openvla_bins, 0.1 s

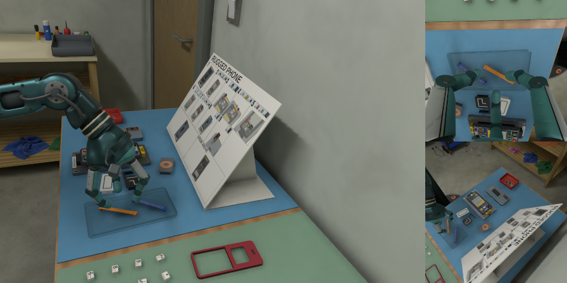R -202 115 654, 1 87 49, -99 -6 13, 47, tips 0 -38 153, 25 14 153, -24 14 153. Base. Camera 498, 9 -86 -49

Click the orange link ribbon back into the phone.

128 128 129 128 128 128 43 128 131 128 126 127 128 130 127 128 128 128 128
